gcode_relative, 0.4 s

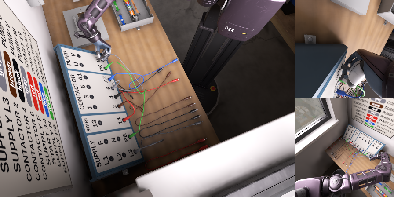R 316 -543 63, 76 35 -55, -65 37 -66, 0, tips 12 32 88, 15 51 92, 5 38 53, -8 37 47, -18 35 43. Base. Camera 751 -200 958, -33 -7 -94, -32 95 4

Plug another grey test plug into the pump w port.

G91 G1 X-3.2 Y3.5 Z1.3 A0.7 B-0.1 C0.3 S0.0
M100 (index) -0.5 -1.4 -0.7
